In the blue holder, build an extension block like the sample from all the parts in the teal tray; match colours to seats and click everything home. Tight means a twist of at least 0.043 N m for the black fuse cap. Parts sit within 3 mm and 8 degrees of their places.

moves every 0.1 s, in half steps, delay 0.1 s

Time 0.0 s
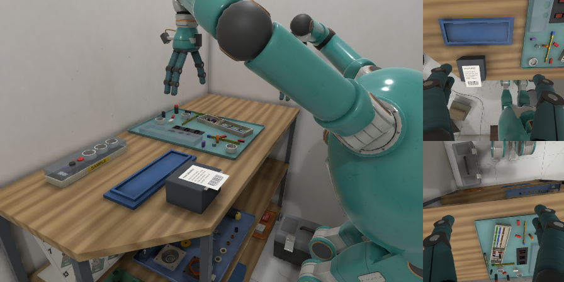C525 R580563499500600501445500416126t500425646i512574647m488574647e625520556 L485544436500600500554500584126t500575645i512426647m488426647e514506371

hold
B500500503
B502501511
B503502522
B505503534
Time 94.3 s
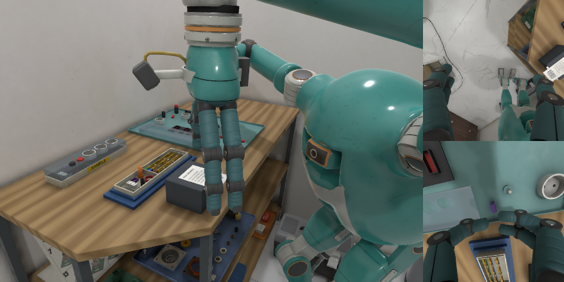C525 R496602481500600500580500440013t500484630i512514630m488515631e541532539 L500544324500600500479500598126t500575645i512426647m488426647e566506298

hold
hold
R499510502
R498520504
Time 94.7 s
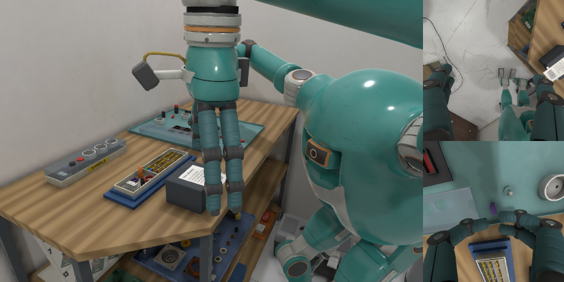C525 R496603481500600500580500440013t500484630i512514630m488515631e541532539 L500544324500600500479500598126t500575645i512426647m488426647e566506298

R498526504
R499524502
R500520500
R500514500
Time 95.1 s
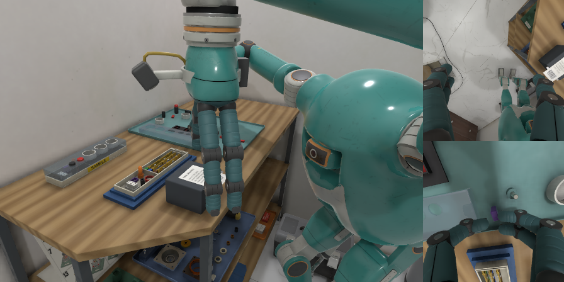C525 R496608482500600500580500440013t500484630i512514630m488515631e541533539 L500544324500600500479500598126t500575645i512426647m488426647e566506298

hold
hold
Rt500504500i500496500m500496500
Ri500495500m500495500
Rt500504500m500495500
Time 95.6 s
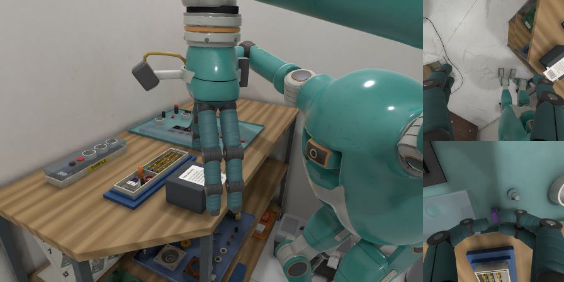C525 R496609482499600500580501440012t500485629i512514630m488514631e540534539 L500544324500600500479500598126t500575645i512426647m488426647e566506298

Rt500504500i500495500m500495500
Ri500495500m500495500
Rt500498500i500500499m500495500
Rt500500499i500498498m500499499
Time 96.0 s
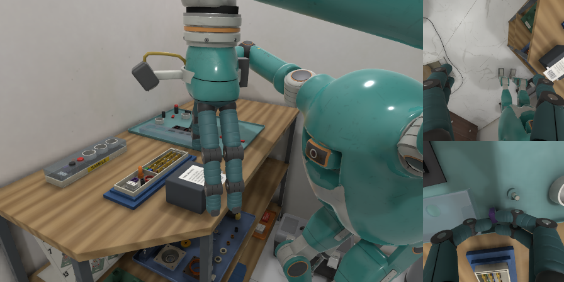C525 R496609482499600500580501440003t500489630i512510632m488508631e540534539 L500544324500600500479500598126t500575645i512426647m488426647e566506298

Rt500503497i500497497m500499498
Rt500506497i500496498m500498498
Ri500495498m500498498
Rm500498499
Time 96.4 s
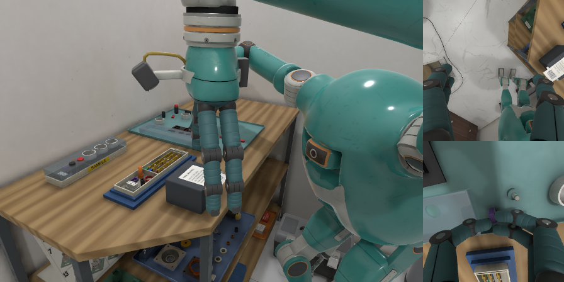C525 R496609482500600500580501440002t500489629i512510630m488506629e540534539 L500544324500600500479500598126t500575645i512426647m488426647e566506298

Ri500493497
hold
Rt500505497m500499500
hold
R500500500
R500484500
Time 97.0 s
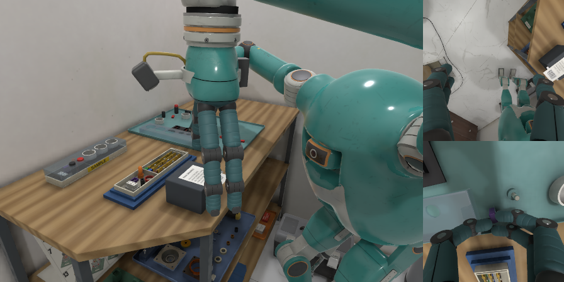C525 R496609482500600500580500440001t500489629i512511631m488504628e540534539 L500544324500600500479500598126t500575645i512426647m488426647e566506298

R497468496
R483456480500502500500
R469452459
R452458435504502502500e430504457
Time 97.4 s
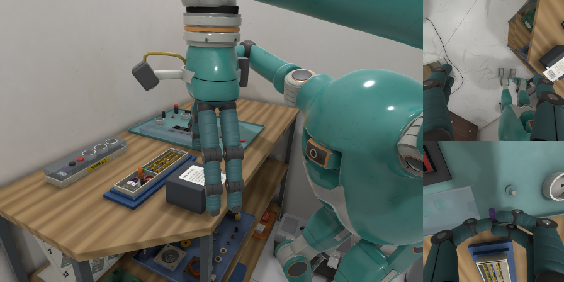C525 R495603480500600500580500440000t500490629i512511631m488503628e539533538 L500544324500600500479500598126t500575645i512426647m488426647e566506298

R442468421505504503500
R436478414506506505500
R436486411506506505500
R436490411506504505500
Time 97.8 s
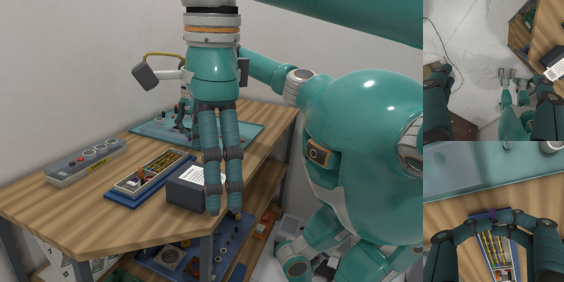C525 R483595464498600503578504437000t500490629i512511631m488503628e522535526 L500544324500600499479501598126t500575645i512426647m488426647e566506298

R436492411506504505500
R434492410508506506500e437502398
R434492410508506506500e446498394
R436492411506504505500e456498392
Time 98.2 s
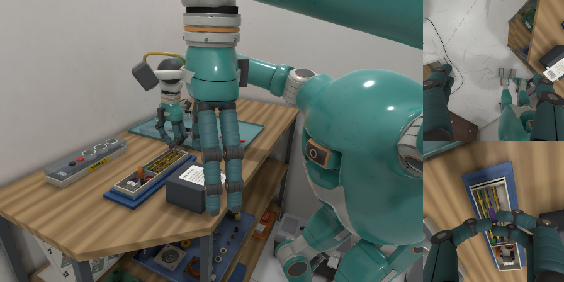C525 R469593445495599509575510435000t500490629i512511631m488503628e506537506 L500544324500600499479501598126t500575645i512426647m488426647e566506298

R436494414506504505500
R439502417506504505500
R444514424504504505500
R451526437504504505500
